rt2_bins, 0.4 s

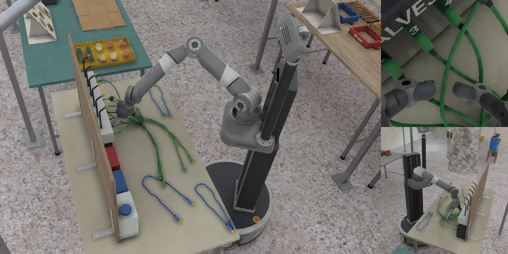R 746 68 861, 39 -11 -91, -24 -97 1, 20, tips 0 -23 157, 30 125 157, 0 21 160, -30 125 157. Base. Camera 231 1498 2454, 5 -68 -73, -98 -17 9

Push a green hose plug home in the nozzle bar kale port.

0 128 128 128 128 128 128 243 128 134 129 128 128 128 128 122 129 128 128 128 128 128 128
